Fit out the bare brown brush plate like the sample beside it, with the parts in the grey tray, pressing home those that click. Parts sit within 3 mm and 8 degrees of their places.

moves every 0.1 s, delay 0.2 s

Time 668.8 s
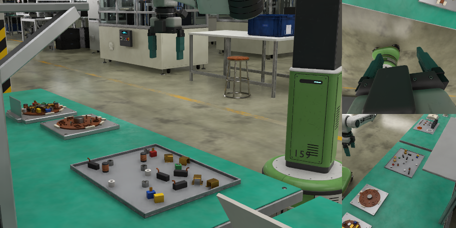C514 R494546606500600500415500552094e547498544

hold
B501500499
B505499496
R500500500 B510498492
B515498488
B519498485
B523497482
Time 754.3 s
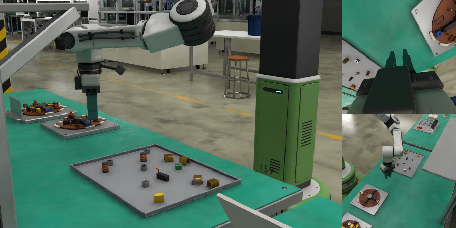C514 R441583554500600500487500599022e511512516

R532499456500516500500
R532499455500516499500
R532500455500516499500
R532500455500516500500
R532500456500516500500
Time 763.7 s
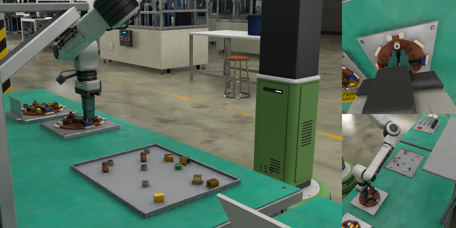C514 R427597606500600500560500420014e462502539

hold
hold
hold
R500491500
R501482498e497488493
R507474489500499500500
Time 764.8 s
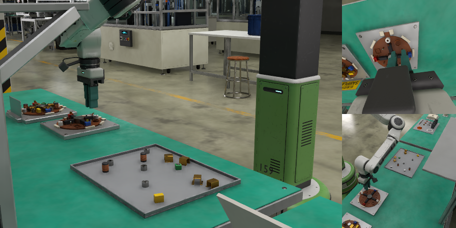C514 R433585597499600500564501423017e467495528

R530500456500493500500
R530500455500493499500
R529500456500492499500
R529499456500492500500
R529499456500492500500
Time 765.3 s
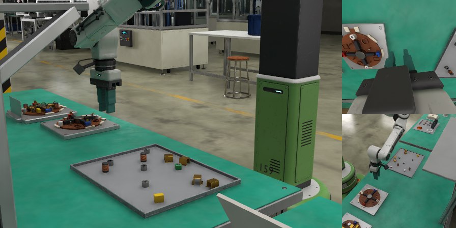C514 R449583573500600500574501433026e488489509

R529500456500492500500
R529500456500493500500
R530500456500493499500
R529500456500492499500
R529500456499492500500
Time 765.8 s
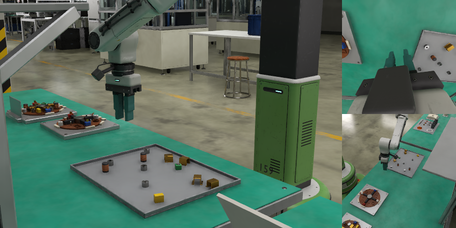C514 R465583549499600501583501444026e513480498

R529500456499492500500e547488498
R529500456500493500500e551492502
R529500455500493500500e552498507
R529499455500492500500e549500510
R529500456500492500500e546503513
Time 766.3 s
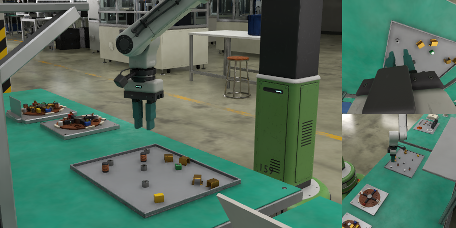C514 R481583525500600500590501457026e538472496

R529500456500492500500e541505515
R530500456500492500500
R529501456500493500500
R529503456499493500500
R528506457499492500500e518509511
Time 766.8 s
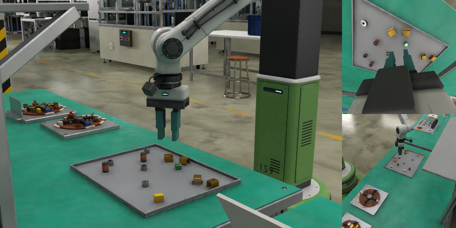C514 R497583500500600501596501471026e562473502

R524513463500493500500e514521513
R519520472500495500500e506523510
R511520484e499517505
R504515494e496512502
R500508499
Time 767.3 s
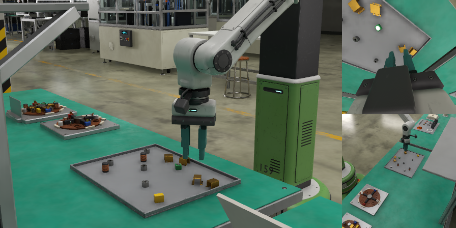C514 R511589479499600501599501483026e569479508

hold
hold
hold
hold
R500505501500499500500
R501510501
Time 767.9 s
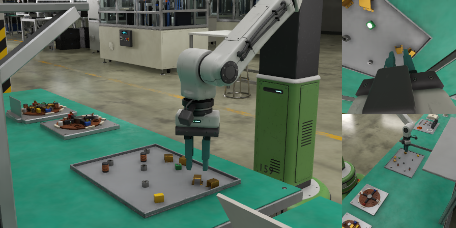C514 R512593478500600500599501484026e568482509

R500512501500499500500
R500513500
R500512500
R500508500
R500504500
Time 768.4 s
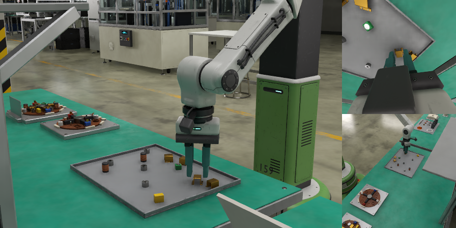C514 R512598478500600500599500485026e567486509

R500501500
hold
R500500500500500500474
hold
hold
R500499500
